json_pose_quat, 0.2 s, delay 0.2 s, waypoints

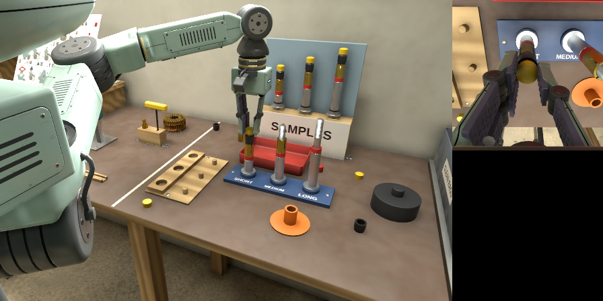R 754 -55 916, 0 0 -100, 1 -100 0, 20. Base. Camera 66 -329 1236, 79 39 -47, 44 -90 -1
{"arm": {"position": [0.754, -0.055, 0.916], "rotation": [0.000, 1.000, 0.007, -0.002], "gripper": 0.020}, "base": [0.000, 0.000, 0.000]}

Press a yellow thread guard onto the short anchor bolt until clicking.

{"arm": {"position": [0.753, -0.055, 0.916], "rotation": [0.000, 1.000, 0.006, -0.002], "gripper": 0.042}, "base": [0.000, -0.001, 0.000]}
